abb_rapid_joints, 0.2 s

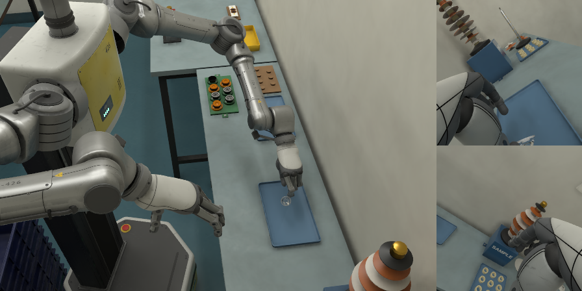R joints 78 123 -72 131 -82 46 -159, 419 -378 1241, 5 1 -100, 98 18 5, 104, tips 9 -10 133, 25 112 135, 7 113 135, -11 113 131. L joints 52 43 -80 95 72 -17 -11, 625 35 863, 10 -26 -96, -34 90 -28, 27, tips 15 -20 122, 16 -81 124, 7 -47 80, -11 -43 71. Torso joints 836. Base. Camera 577 -823 1920, -14 69 -71, 99 16 -3
T_ROB_R: MoveAbsJ [77.7,123.0,-72.3,131.4,-82.1,46.3,-158.6], vmax, fine, tool0;
T_ROB_R: g_MoveTo 103.7;
T_ROB_R: Set_thumb [8.8,-10.0,133.1];
T_ROB_R: Set_index [24.9,112.3,134.9];
T_ROB_R: Set_middle [6.5,112.7,135.3];
T_ROB_R: Set_ring [-11.4,113.1,131.3];
T_ROB_L: MoveAbsJ [52.5,42.7,-80.2,95.0,71.6,-16.9,-10.5], vmax, fine, tool0;
T_ROB_L: g_MoveTo 27.3;
T_ROB_L: Set_thumb [14.7,-20.3,122.4];
T_ROB_L: Set_index [16.5,-80.8,123.8];
T_ROB_L: Set_middle [7.0,-46.7,80.0];
T_ROB_L: Set_ring [-10.8,-43.2,71.3];
Set_torso [835.5];
Set_base [0.0,0.0,0.0];

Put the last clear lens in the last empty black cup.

T_ROB_R: MoveAbsJ [77.7,123.1,-72.3,131.4,-82.0,46.3,-158.7], vmax, fine, tool0;
T_ROB_L: MoveAbsJ [45.3,40.4,-72.3,97.0,50.3,-25.5,5.9], vmax, fine, tool0;
T_ROB_L: g_MoveTo 25.9;
T_ROB_L: Set_thumb [14.7,-21.3,122.4];
T_ROB_L: Set_index [16.5,-79.8,123.8];
T_ROB_L: Set_middle [7.0,-46.8,80.2];
T_ROB_L: Set_ring [-10.7,-43.2,71.4];
